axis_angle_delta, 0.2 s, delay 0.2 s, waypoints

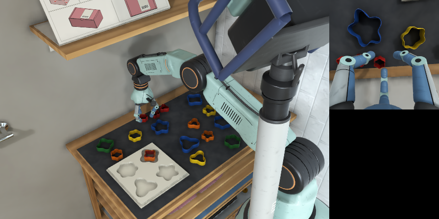R 666 16 930, -1 0 -100, 57 82 0, 49, tips 0 -33 147, 28 16 147, -28 16 146. Base. Camera -254 628 1823, 62 -49 -62, -64 -77 -3

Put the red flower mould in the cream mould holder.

position: 3.2 -1.8 -0.8; rotation: 0.00 -0.14 -0.99 3.5; gripper: 4.9; thumb: 0.0 0.0 0.0; index: 0.0 0.0 0.0; middle: -0.1 0.0 0.0
base: 0.0 0.1 0.0
